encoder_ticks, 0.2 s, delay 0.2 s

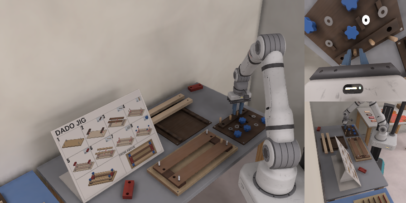R joints 96 32 109 0 39 -8, 11 -507 891, 0 0 -100, 100 4 0, 24. Torso joints 492. Base. Camera 665 849 1922, -12 -83 -55, -98 17 -4
3135,2417,3285,2051,2487,1958,24,492,0,0,2048

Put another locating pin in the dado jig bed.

3135,2417,3285,2051,2487,1958,0,492,0,0,2048
